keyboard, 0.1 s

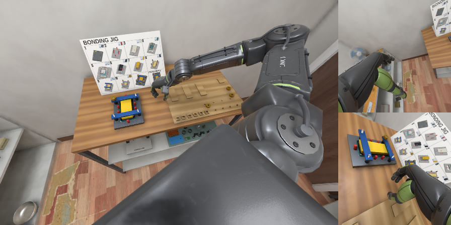R -45 492 429, 0 100 -1, -86 0 51, 37, tips 15 21 125, 24 73 125, 6 73 125, -10 40 66, -22 39 60. L -523 103 14, 0 100 0, 60 0 -80, 96, tips 15 12 123, 21 -106 124, 4 -106 125, -13 -107 122, -28 -104 102. Base. Head -37 56. Camera 581, 0 83 55, 100 0 0

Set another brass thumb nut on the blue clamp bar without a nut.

R> d22 f1 q4
